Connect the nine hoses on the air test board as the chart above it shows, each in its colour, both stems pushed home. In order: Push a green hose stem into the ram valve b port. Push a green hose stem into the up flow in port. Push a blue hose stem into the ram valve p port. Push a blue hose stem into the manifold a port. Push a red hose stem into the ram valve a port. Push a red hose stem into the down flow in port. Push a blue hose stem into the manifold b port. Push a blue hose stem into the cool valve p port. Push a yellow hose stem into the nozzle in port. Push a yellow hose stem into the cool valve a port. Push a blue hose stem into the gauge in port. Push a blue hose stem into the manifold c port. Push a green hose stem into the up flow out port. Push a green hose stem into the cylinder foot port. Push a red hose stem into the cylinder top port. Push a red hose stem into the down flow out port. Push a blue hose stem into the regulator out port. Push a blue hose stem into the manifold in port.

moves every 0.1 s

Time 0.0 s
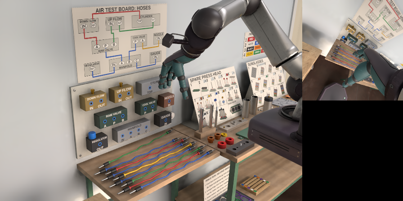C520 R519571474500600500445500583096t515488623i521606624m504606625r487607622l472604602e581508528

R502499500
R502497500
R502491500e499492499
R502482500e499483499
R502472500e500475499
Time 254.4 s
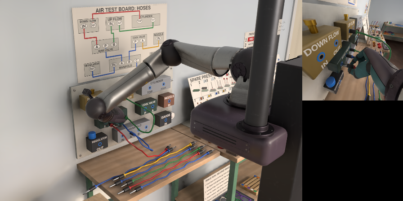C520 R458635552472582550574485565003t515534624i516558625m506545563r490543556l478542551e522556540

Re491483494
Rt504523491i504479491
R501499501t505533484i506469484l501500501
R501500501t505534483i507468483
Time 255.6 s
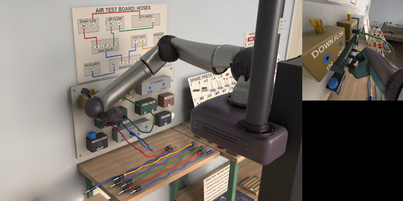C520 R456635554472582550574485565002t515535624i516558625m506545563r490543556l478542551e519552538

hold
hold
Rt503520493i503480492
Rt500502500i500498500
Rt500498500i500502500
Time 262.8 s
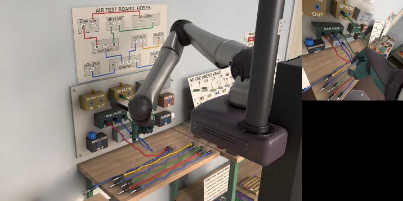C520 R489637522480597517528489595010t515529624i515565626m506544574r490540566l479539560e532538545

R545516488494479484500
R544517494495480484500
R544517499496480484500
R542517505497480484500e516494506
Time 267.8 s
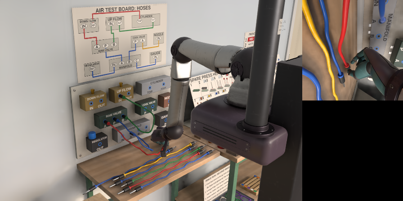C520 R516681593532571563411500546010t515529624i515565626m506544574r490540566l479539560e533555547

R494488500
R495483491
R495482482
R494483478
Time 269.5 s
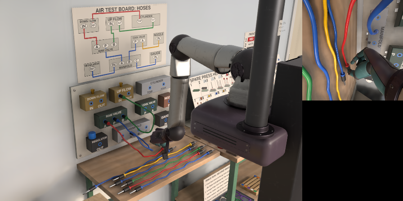C520 R515680584528571565408500540009t515530624i515564626m506544574r490540566l479539560e532552547

R502510499
R501506500
R501503499
hold
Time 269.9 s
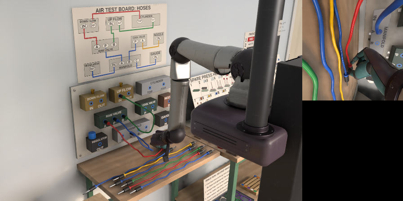C520 R515682584528571565408501539009t515530624i515564626m506544574r490540566l479539560e532555546

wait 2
Rt500505500i501494500
hold
Rt500505500i501493500
Rt500501500i500497499
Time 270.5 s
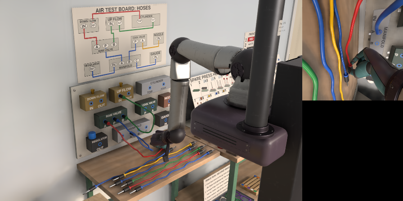C520 R515682584528571565408500539004t515533625i516561626m506544574r490540566l479539560e532555546

Rt501507498i502491497m500500499r500500499l500500499
Rt502514495i503484494m500500497r500500497l500500497
Ri502486495
Rt501515495i502485494m500500497r500500497l501500497
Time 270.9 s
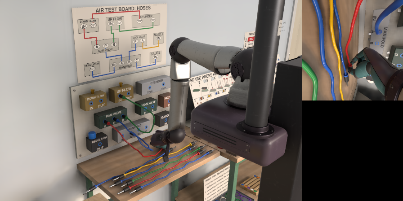C520 R515682584528571565408500539002t515534624i516559626m506544572r490540564l479539557e532555546

Rt501512496i502487495m500500497r500500497l501501498
Rt501507498i502491497m500500497r500500497l501501498
Rm500500497r500500497l500500498
Rt501509497i501491497m500500497r500500497l500500498
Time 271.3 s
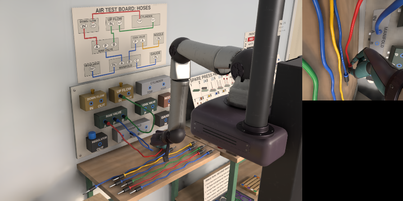C520 R515682584528571565408500539003t515534624i516559625m506544568r490540561l479540555e532555547

Rt501511496i501489496m500500497l500500498
Rt501509497i501491497m500500497r500501497l500501498
Rt501508498i501492498m500500497l500501498
R501498499m500500497
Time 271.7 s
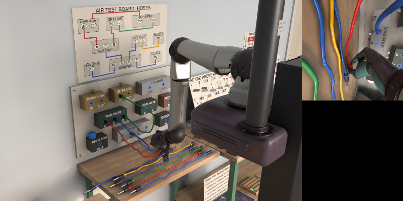C520 R515682584528571565408501539003t515533624i516559625m506544565r490540557l479541552e532555546

R501495499m500501498r500501499l500501499
R502491499
R502485499
R502483498r499502499
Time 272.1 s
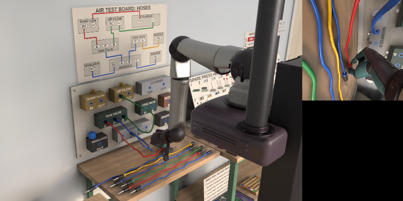C520 R515680584528571565408501539004t515533624i516559626m506545563r490541557l478542551e532553547

R502484499
R502488499
R501493499
hold
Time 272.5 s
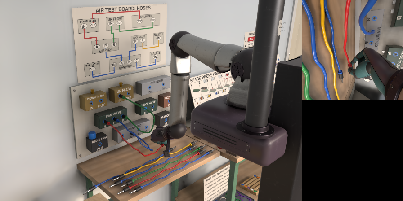C520 R515676584528571565408500539004t515533624i516559626m506545563r490543556l478542551e532549546

hold
hold
R502498493500499501500
R504496485500498501500t501510497i501491497
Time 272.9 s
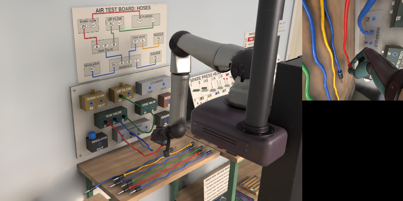C520 R515675583527571565408500539004t515533624i516559626m506545563r490543556l478542551e532549546

R508492469500495500500
R510488453500492500500e497494498
R510484439500489500500e495493497
R509480431500487500500t501511497i502490497
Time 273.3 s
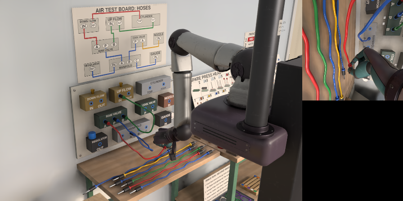C520 R518672569522571567405500531004t515533624i516558626m506545563r490543556l478542551e531547546

R505477427499486500500t501513496i502488496
R501475426499485500500t502515495i503486494
R494473427499484500500t502517494i503483493
R487471430499482501500t502519493i503482492e476491483
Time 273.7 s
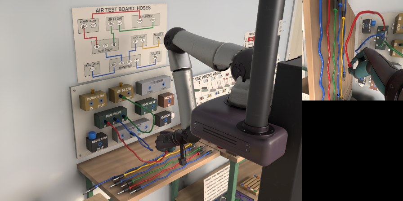C520 R517665547511572569401501515003t515534624i517558625m506545563r490543556l478542551e526545543

R478466436499481501500t503521492i503480492e477483481
R471462442499481500500e479473479
R464457451499481500500t502521492e480459475
R458454460499480500500t502517494i499482493e485447472
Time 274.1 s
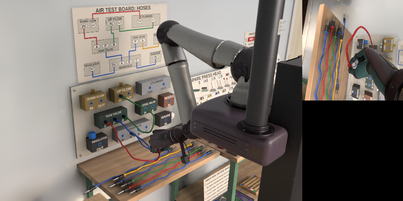C520 R510655531499572569400500498002t514535624i521558626m506545563r490543556l478542551e519538536

R454451470499480500500t504514495i498484493e492436470
R450449479499480500500t505507498i498490496m500500499e503429470
R448448487499480500500
R446449495499480500500i501491497
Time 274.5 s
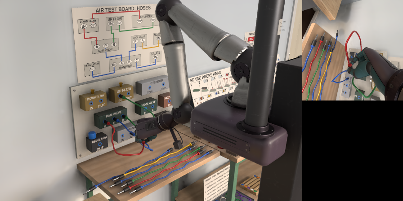C520 R492638523483573566403500474003t517533624i516558625m506545562r490543556l478542551e518518527

R443450502499479500500t500512496i501489496
R441452509499478500500t500514496i502487496
R441454515499477500500t500516495i502485495
R442455519499477500500t501518494i503483494m500500501
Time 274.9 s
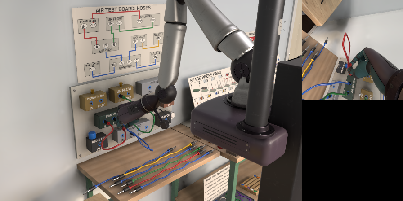C520 R472624524468574560412500453003t517534624i516558626m506545562r490543556l478542551e527499520

R445457524499478500500t501520493i503481492
R448460526499480499500t502520492i504480491
R456468528500485499500e533501525
R465477526500490500500e526508526
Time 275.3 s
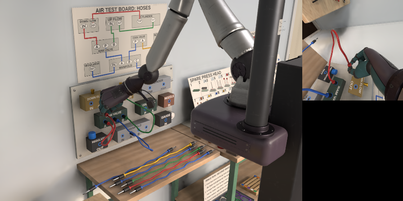C520 R456612531457574551423501436002t516535624i519558626m506545563r490543556l478542551e537493523

R476486522500495500500
R485493515
R493496509
Rt504517494i499483493
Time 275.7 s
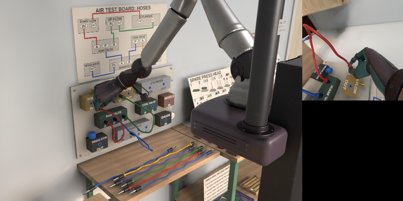C520 R451610536456574550425501434002t514535623i520558626m506545563r490543556l478542551e542496528

R500499501t505510497i498489496m500500499
Rt506508498i498491497
hold
Ri501491497
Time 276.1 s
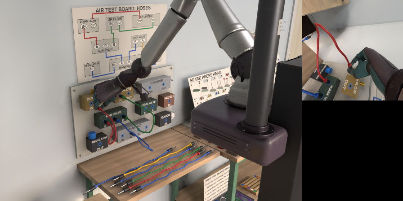C520 R450610536456575550425500434003t517533624i516558625m506545562r490543556l478542551e542496529

Rt501510497
hold
hold
R500499502501496501500
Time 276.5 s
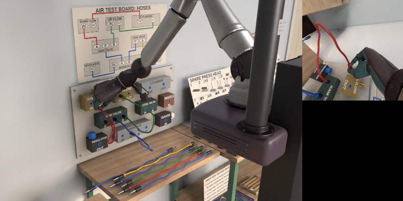C520 R450610536456574550425500433003t517534624i516558625m506545562r490543556l478542551e542496529

R499498505502493502500
R497498509502493502500
R495497511502494502500t501512496i502489496m500500501
R494498510t500514496i502487496
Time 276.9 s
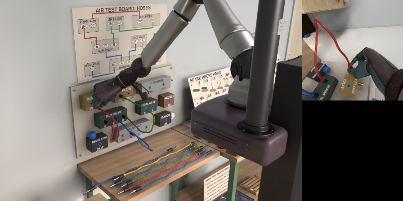C520 R449610539451573548430501428003t517534624i516558625m506545562r490543556l478542551e546500534

R494498509t500510497i501491497
hold
hold
hold
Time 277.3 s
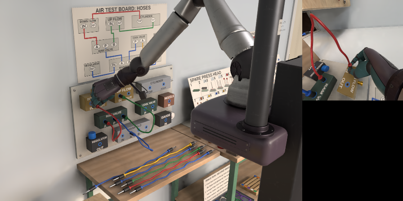C520 R447609541450572548431501428003t516534624i516559626m506545563r490543556l478542551e547502536

hold
hold
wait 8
R501500500
R500500501t500513496i502486495
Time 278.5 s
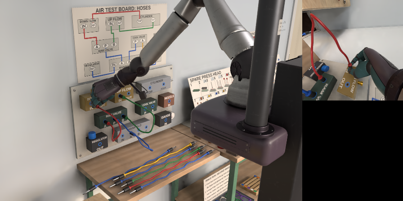C520 R447609541450572548431501428003t516534624i516559626m506545563r490543556l478542551e547502536

R498500503t501516495i503484494
R497500506i503483494
R496499507t501516495
R495499508
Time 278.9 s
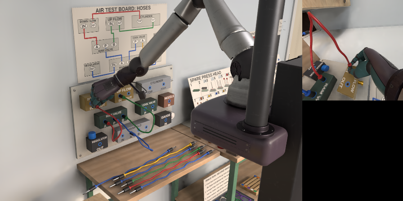C520 R446610542451572548431501428002t516535624i516558626m506545563r490543556l478542551e548504538

Rt500519493i503480492
Rt500523491i504476489
Rt501526489i505473487
Rt502529487i506470485
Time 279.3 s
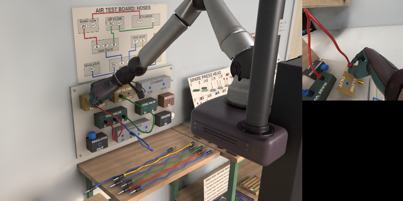C520 R445610543451573548431501428002t516535624i517558625m506545563r490543556l478542551e549505539

Rt502532484i506468482
Rt502533483i506466481
Rt502526489i505473487
Rt501509497i502490497
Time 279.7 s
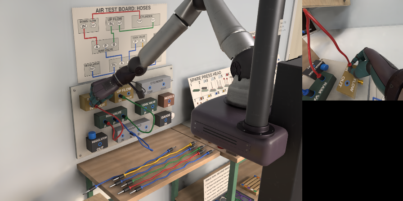C520 R445610543451572548431501428001t516535624i516558625m506545563r490543556l478542551e549505539

Rt500498500i500501500
Rt500497500i500503500
Rt499496500i499504500
Rt500497500
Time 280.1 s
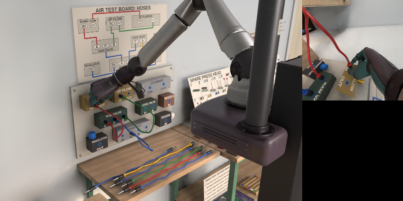C520 R445610544450572548431501428007t516531624i516562626m506545563r490543556l478542551e549505539

Ri500502500
Rt500499500i500502500m500499503r500499502l500499502
Rr500499504l501498503
R502501496500502501500t499499501i499501500m500499507r500497505l501498505
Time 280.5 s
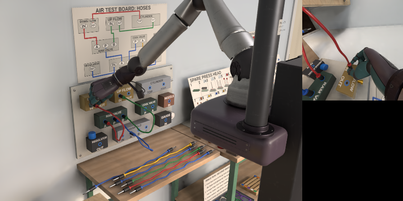C520 R445610543450572548431501428009t516530624i516564626m506544566r490542559l478540553e548505539

R503501495501504502500m500500505r500499506l500499503
R504502494502506503500m500500504r500500504
R504501495503507503500m500500502r500501503l500500502
R503500497502506502500m500500502r500500502
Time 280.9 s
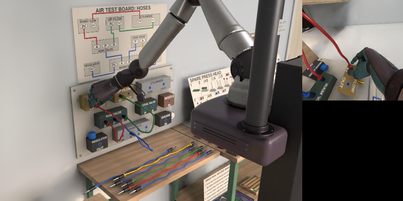C520 R446610542451570552427500432010t515529625i515564626m507544571r490541564l478540557e542501533

Rm500500502r500500502
R502499500501502501500m500500502l500500502
Rm500500502r500499501
Rl501500501
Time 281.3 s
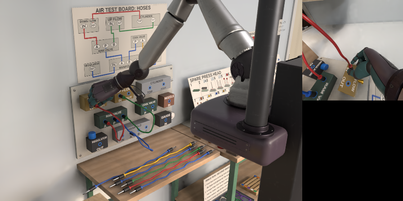C520 R446610542452569554425500434010t515529625i515564626m507544573r490540566l478539559e540499530

Rl501500501
Rt500507500i501494500m500500501
hold
Ri501493500
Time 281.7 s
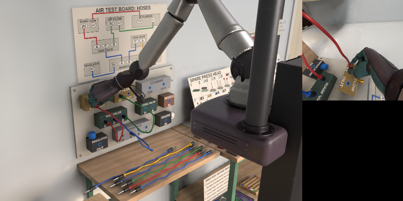C520 R446610542452569554425500434004t515533625i516560626m507544574r490540566l479539559e539499530

Rt499500499i500495500
Rt501516494i502485494m500500499r500501499l500500499
Rt503531487i505472486m500500497r500500497l500500497
Rt506541479i508465478
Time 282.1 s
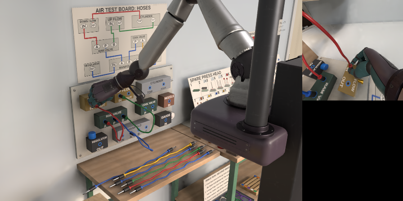C520 R446610542452569554425500434002t515534624i516557625m507544572r490540564l479539558e539499530

Rm500500497r500500497
Rm500500497r500500497l501501498
Rm500500497l501501498
R501499500m500500497r500500497l501501498
R501499502t506538480m500500497r500500497l500500498
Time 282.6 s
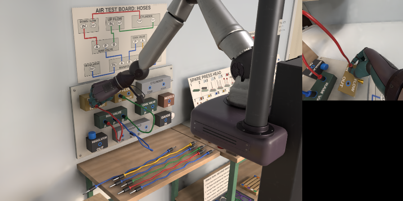C520 R446610542452569554425500434001t515535624i516558625m507544568r490540561l479540555e539499530

R500498504
R498498507m500500497r500501497l500500498
R496497509
R494498512m500500497l500501498
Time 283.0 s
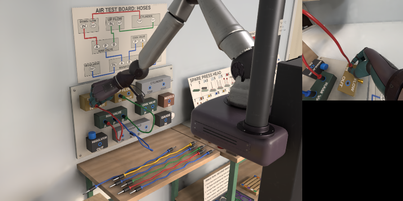C520 R445610542452569553425500433001t516535624i516558625m507544565r490541557l479541552e540500531

R492498514e505510511
R491499515t504538480m500501498r500501499
R490499516
R491499515
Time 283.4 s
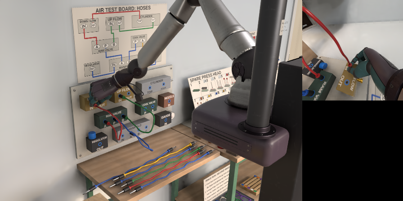C520 R444610544452570553426500433001t518535624i516558625m507545563r490541556l478541551e541502533

Rr499502499
hold
hold
R498499507t501530487i505472487
R499499506t500511497i502490497
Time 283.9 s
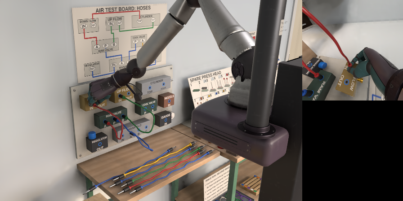C520 R443610545452570553426500433002t519535624i516557625m507545563r490543556l478541551e542503534

R500499504t500499500i500501500r500499500
R502499502t500497500i499503500
R505496498t499495499i499504499
R510492492t497494500i499505500m500499505r500500503l500499504
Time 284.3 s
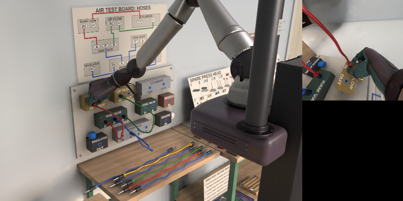C520 R443610546452569554425500434006t519533624i516561626m507545563r490542556l478541551e541502534

R517484485500501500500t497496500i499505500m500499504r500499504l500499503
R524479481500502500500t497499500i499502500m499499508r500498507l501498506
R536478483500506500500m499500504r500500504l500500503
R549481489500512500500i500498500m499501504r500500504l500500503
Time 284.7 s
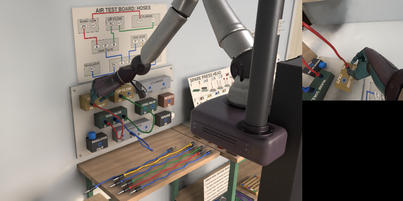C520 R449604542453569555424500435011t516529624i515566625m506544570r490541562l478540557e544494528

R561484496500518500500m500500502r500500502l500500502
R568488502500522500500m500500502r500500502
R572492506500524500500m500500502r500500502
R573495507500525500500t499500500m500500502l501500501
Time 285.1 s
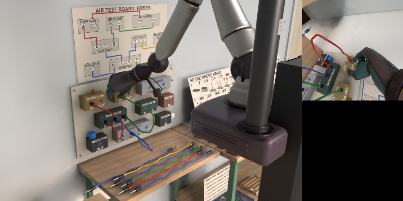C520 R468600541464569562413499451011t516529624i515565625m506544572r490541565l478540558e547483516

R572500508500526499500m500500502
R569504509500527499500r500499501
R565510510500527499500m500500501
R560517511500527499500
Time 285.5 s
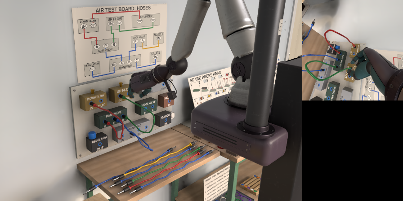C520 R490601544483570569403499477010t515529624i515564625m506544574r490540566l479540559e549479509

R555524513500527499500e486514515
R550531515500526500500e479523525
R544538517500526500500e473533534
R539544520500526500500e469542538
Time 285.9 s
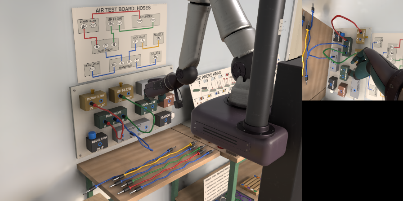C520 R506610549503570571400499505010t515529624i515564625m506544574r490540566l479540559e544484515

R533550523500527499500e467551540
R528555527500527499500
R523559529500526499500
R519562531500525500500
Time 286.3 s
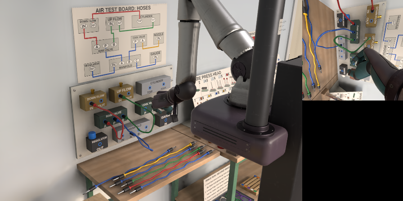C520 R516626557523571567405500532010t515529624i515564625m506544574r490540566l479540559e534500527

R515565532500525500500
R512567532500524500500e481569529
R510567533501522500500e485569525
R508567532500519500500e492568523
